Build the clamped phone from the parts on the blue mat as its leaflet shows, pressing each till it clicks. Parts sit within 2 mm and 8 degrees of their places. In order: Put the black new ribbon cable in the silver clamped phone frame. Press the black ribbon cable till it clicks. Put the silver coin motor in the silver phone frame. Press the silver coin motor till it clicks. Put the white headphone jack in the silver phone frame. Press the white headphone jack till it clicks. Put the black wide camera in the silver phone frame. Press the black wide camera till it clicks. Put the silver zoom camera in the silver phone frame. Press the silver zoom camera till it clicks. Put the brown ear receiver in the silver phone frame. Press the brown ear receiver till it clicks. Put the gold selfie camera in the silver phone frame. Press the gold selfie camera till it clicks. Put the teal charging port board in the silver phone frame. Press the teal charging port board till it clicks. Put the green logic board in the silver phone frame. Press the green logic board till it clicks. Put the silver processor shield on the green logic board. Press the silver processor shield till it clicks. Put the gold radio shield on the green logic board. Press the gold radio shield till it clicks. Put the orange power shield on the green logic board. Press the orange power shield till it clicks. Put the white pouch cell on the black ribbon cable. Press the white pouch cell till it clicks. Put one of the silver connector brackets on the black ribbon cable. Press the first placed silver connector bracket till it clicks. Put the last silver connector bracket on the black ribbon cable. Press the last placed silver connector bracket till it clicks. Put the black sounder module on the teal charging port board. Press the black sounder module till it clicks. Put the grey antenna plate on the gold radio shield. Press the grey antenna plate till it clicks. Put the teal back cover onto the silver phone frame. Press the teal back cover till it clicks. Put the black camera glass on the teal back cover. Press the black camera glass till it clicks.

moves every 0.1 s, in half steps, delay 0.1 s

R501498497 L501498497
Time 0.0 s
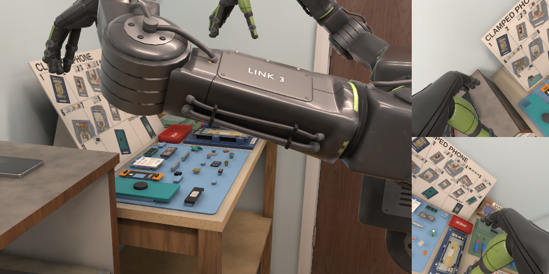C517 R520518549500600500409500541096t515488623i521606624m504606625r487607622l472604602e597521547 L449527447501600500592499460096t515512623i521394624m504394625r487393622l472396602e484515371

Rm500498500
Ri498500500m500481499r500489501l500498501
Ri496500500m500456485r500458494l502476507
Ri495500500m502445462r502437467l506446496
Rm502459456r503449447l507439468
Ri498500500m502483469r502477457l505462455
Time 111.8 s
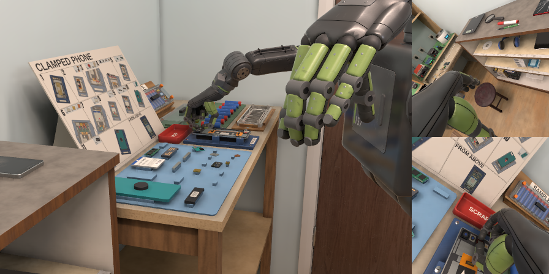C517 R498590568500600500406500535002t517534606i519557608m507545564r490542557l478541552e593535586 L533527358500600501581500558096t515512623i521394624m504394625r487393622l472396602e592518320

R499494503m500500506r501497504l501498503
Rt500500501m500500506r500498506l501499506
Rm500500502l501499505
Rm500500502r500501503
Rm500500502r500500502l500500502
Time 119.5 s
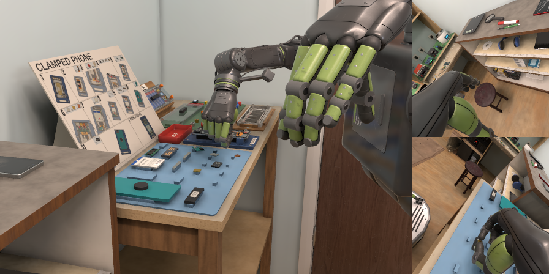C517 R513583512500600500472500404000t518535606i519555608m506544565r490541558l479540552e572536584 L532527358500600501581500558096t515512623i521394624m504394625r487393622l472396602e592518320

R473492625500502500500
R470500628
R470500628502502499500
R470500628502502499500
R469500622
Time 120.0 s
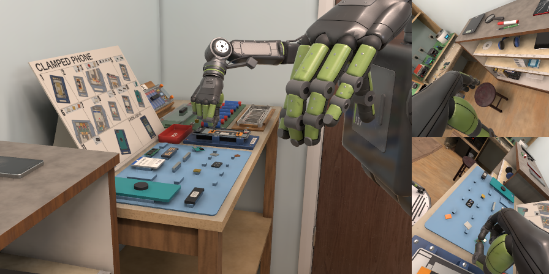C517 R506581545500600500470500405000t518535606i519555608m506545564r490541558l478541552e581535586 L533527358500600501581500558096t515512623i521394624m504394625r487393622l472396602e592518320

R474502611502502499500
R478510592
R482524571
R487530545
R493530518
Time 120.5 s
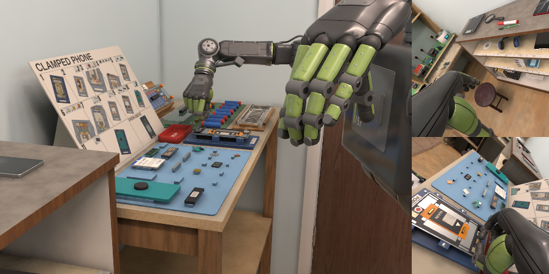C517 R500584571501600499469500405000t518535606i519555608m506545564r490541558l478541552e577536585 L532527358500600501581500558096t515512623i521394624m504394625r487393622l472396602e592518320

R497522503
R501510497
hold
hold
hold
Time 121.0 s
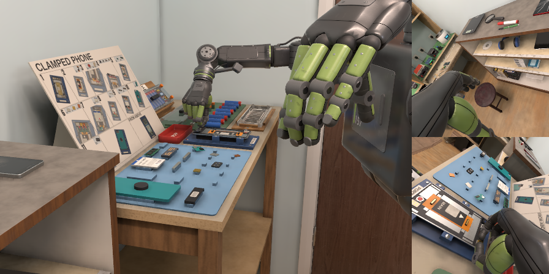C517 R500588572501600500469500405000t518535606i519555608m506545564r490541558l478541552e576537585 L532527358500600501581500558096t515512623i521394624m504394625r487393622l472396602e592518320

R499502498500502500500
R498504496500504500500
R500504496
R500504496
hold
hold
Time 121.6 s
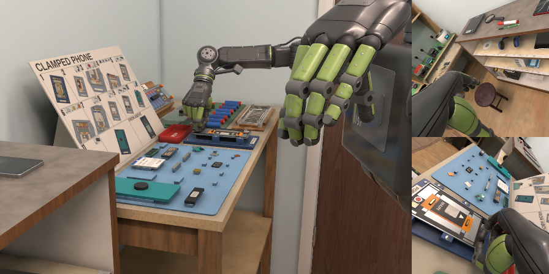C517 R500589572501600500467500405000t518536606i519555608m506545564r490541558l478541552e576537585 L532527358500600501581500558096t515512623i521394624m504394625r487393622l472396602e592518320

hold
Rt500502499i500498499
Rt500499500i500499500
Rt500498500i500502500
Rt500498500
Rt500499500
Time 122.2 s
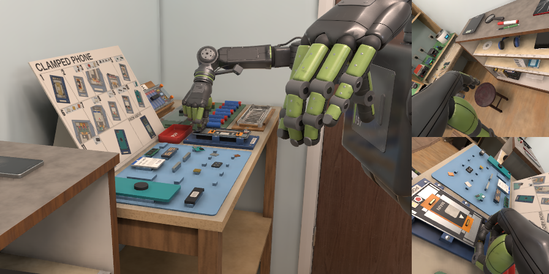C517 R500590572501600500467500405000t518535606i519555608m506545564r490541558l478541552e576537585 L532527358500600501581500558096t515512623i521394624m504394625r487393622l472396602e592518320

Rt500501500
R500498500i500501500
R500496500i500502500
R498494501
R496494502i499502500m500499503r500500502l500499502
R496494500m500500506l501498503
Rm500500506r500499506l501497503
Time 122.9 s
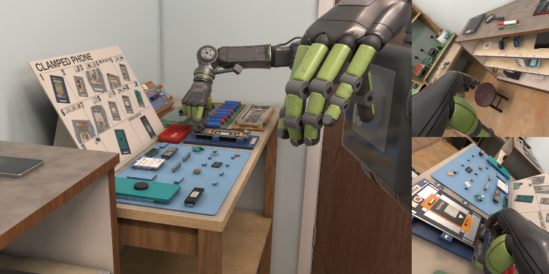C517 R499589572501600500467500405002t518535606i519559608m506544565r490541558l478541552e576537585 L532527358500600501581500558096t515512623i521394624m504394625r487393622l472396602e592518320

Rm500500502l500499504
Rm500500502r500499504l500500504
Rm500500502
Rt500504500i501495500m500500504r500500502l501500502
hold
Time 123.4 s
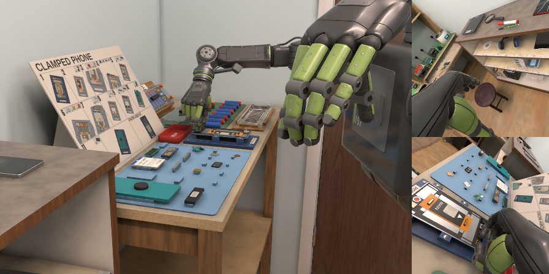C517 R499589572501600500467500405002t518535606i518560608m506544571r490540564l478539558e576537585 L532527358500600501581500558096t515512623i521394624m504394625r487393622l472396602e592518320

R500498500501500502500i501495500l500500501
Rt500502500i501495499
R500500500
R499502498t500503500i500497500
R499506498t500504500
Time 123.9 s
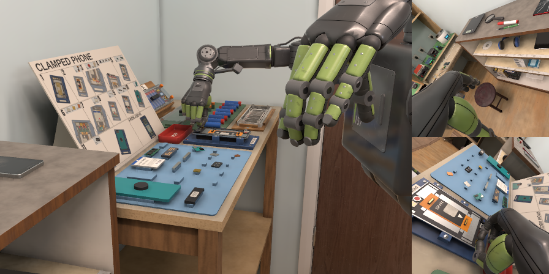C517 R499589572500600500467500405000t518539606i520552608m506544574r490540566l479539559e576537585 L532527358500600501581500558096t515512623i521394624m504394625r487393622l472396602e592518320

R499510498t500500499i500499499
R500514500t500503498i500496498m500500499r500500499l500500499
R500518500t501506496i501493496m500500497r500500497l501500497
R500518500499500498500t501508496i501492496
R501518502t501508497m500500497r500500497l501501497
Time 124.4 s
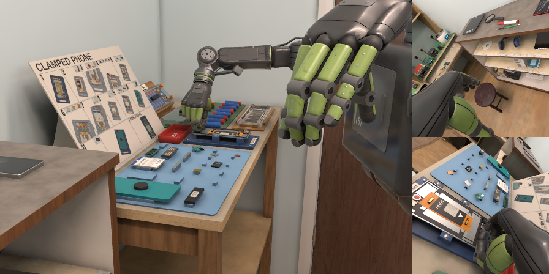C517 R499590572499600500467500405000t517540605i519551606m507544573r490540565l479539558e576537585 L533527358500600501581500558096t515512623i521394624m504394625r487393622l472396602e592518320

R501512502m500500497r500500497l501501497
R501504502i498495498m500500497
R501496502m500500497r500500497l500500498
R501486502m500500497r500500497l500500498
R500482500m500500497l500500498
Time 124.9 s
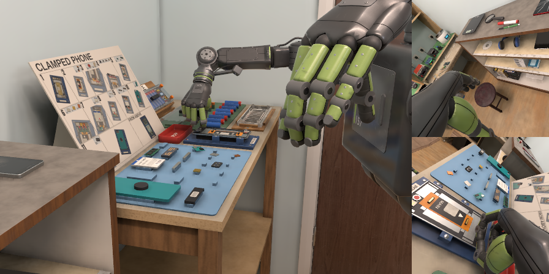C517 R499590572500600500467500405000t517541606i523549606m507544568r491540560l479540554e576537585 L533527358500600501581500558096t515512623i521394624m504394625r487393622l472396602e592518320

Rm500500497r499501498l500501498
Rm500500497
Rm500501498
Rr500501499l500501499
R498490496500494500500t501506496i497496497r500501500l500501500
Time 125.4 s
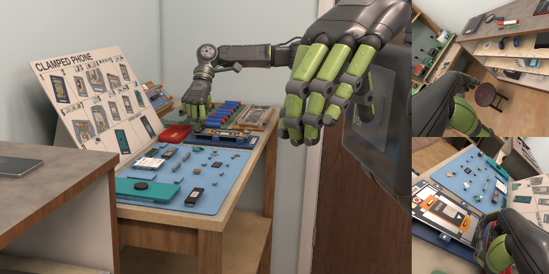C517 R499588572500600500467500405000t517541606i523549607m507545563r490541557l479541552e576537585 L532527358500600501581500558096t515512623i521394624m504394625r487393622l472396602e592518320

R499474492502486499500t501501499i497500499m500499505r500500503l500500502
R497468482503472497500t501494500i497509501m500500506r500501505l501498507
R496476469503454497500t500492501i499510501m500499510r500499507l500498504
R492486462504444494500t500494501r500500504
R493494464504440494500l500500502
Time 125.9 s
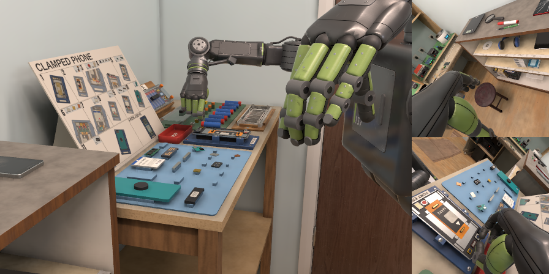C517 R498582567502600502494502400001t517535606i519559608m507544572r490541563l478540556e569537583 L533527358500600500581500558096t515512623i521394624m504394625r487393622l472396602e592518320

R493496468505440496500r500500502
R496498469507440495500e442492477
R496498471507440497500l500500501e450492476
R496498471507442497500r500499501l500500501
R497500473507442497500
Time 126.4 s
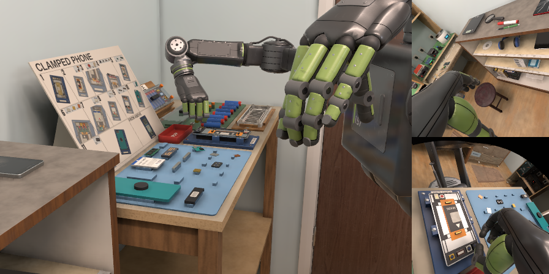C517 R497582559503600509548506413004t517533607i518561608m507543574r490541565l478540559e554537577 L532527358500600501581500558096t515512623i521394624m504394625r487393622l472396602e592518320

R497498473506440498500e463490479
R500498474506440499500l501499501e470474480 Le502500499
R500498474507442501500e472466481
R500498474507442501500e477466482
R500498474507440501500e480470483
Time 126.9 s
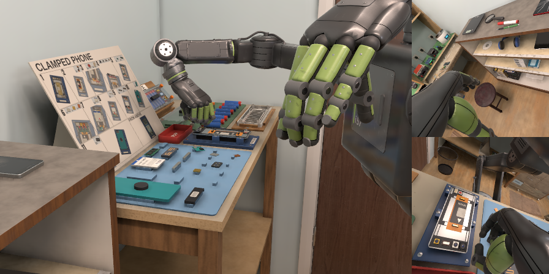C517 R496582552497599515587510452004t517533607i518561608m507543574r490540566l479539560e545532571 L532527358500600501581500558096t515512623i521394624m504394625r487393622l472396602e592518320

R500498474507440501500e483482486
R497498473505440502500e485474485
R497502473505442502500e489464485
R499500472506442504500e490454482
R501500471504442505500e494460485
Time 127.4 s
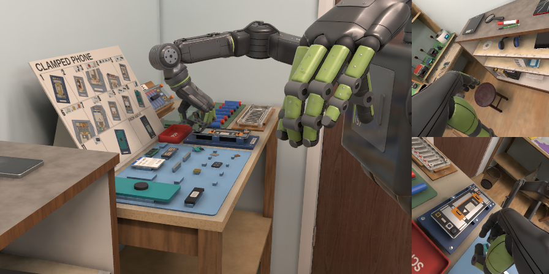C517 R495582544484597516598514513004t517533607i518561608m507543574r490540566l479539560e540522566 L532527358500600501581500558096t515512623i521394624m504394625r487393622l472396602e592518320

R500502470502440506500e496478491
R498510470502442506500e495492493
R496520471502446506500
R499526477502460504500
R499528487499480503500
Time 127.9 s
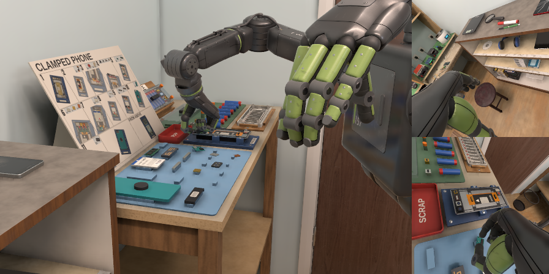C517 R494585536474596508580517557004t517533607i518561608m507543574r490540566l479539560e539519564 L532527358500600501581500558096t515512623i521394624m504394625r487393622l472396602e592518320

R501522497
hold
hold
hold
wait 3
R502498504
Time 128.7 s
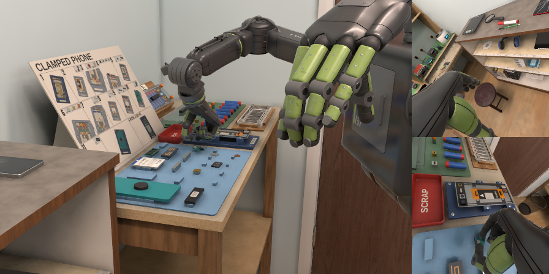C517 R494589535473596506577518561004t517533607i518561608m507543574r490540566l479539560e538521564 L532527358500600501581500558096t515512623i521394624m504394625r487393622l472396602e592518320

hold
hold
hold
R504508500503498503500
R506518499506496504500
R507520501503496503500
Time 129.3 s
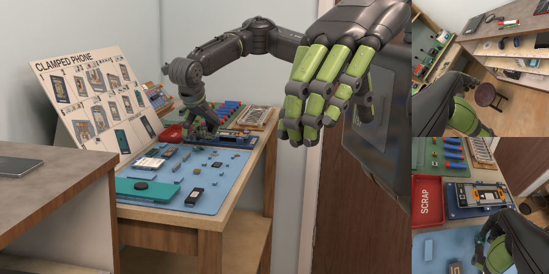C517 R494590535472596507577518561004t517533607i518561608m507543574r490540566l479539560e538521564 L532527358500600501581500558096t515512623i521394624m504394625r487393622l472396602e592518320

R504518500503496503500
R503512501
R500506500
R501504502
hold
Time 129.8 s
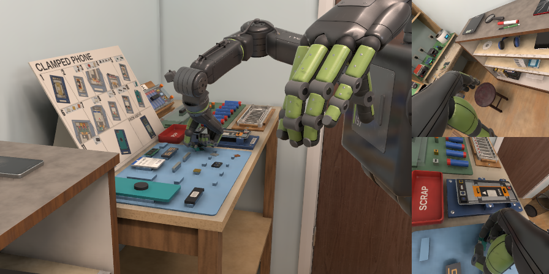C517 R495594535470595509575518564004t517533607i518561608m507543574r490540566l479539560e538522564 L532527358500600501581500558096t515512623i521394624m504394625r487393622l472396602e592518320

hold
Ri499500500
hold
R500500500t500501499
hold
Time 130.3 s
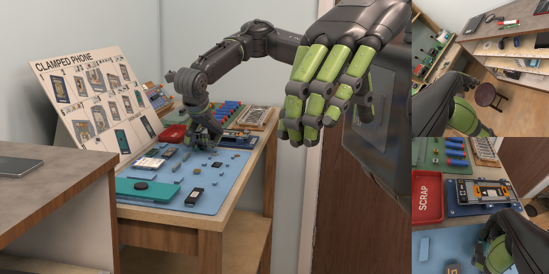C517 R495594535470595509575518564003t517533607i518560607m507543574r490540566l479539560e538523564 L532527358500600501581500558096t515512623i521394624m504394625r487393622l472396602e592518320

Rt500501500
hold
Rt500504500i500495500
R501498502t500504500
Rt500499500
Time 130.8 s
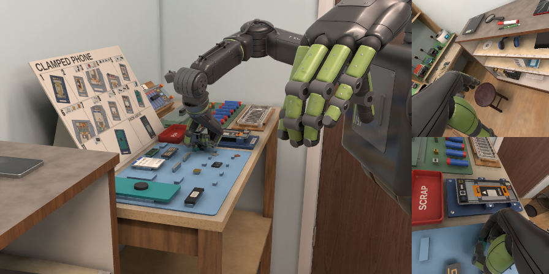C517 R495594535470595509575518564002t517535606i518559608m507543574r490540566l479539560e538523564 L532527358500600501581500558096t515512623i521394624m504394625r487393622l472396602e592518320

Ri500495500
Rt500500499i500499499l500500499
R500498500t501504498i501497498m500500497r500500497l500500497
Rl501500497
Rm500500497r500500497
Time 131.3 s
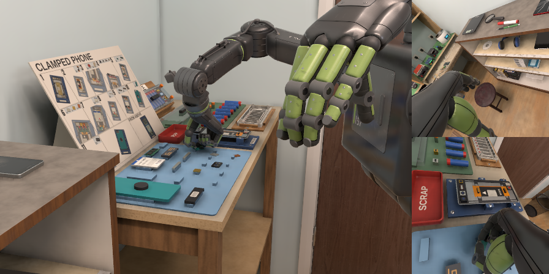C517 R495594535470595509575518564000t517535606i519555607m507543573r490540565l479539559e538523564 L532527358500600501581500558096t515512623i521394624m504394625r487393622l472396602e592518320

R500490500m500500497r500500497l501501497
R501470502m500500497r500500497
R506454504499510498500m500500497r500500497l500500498
R517448508498532496500m500500497r500501497l500500498e510478504
R525456513498550494500e510482504
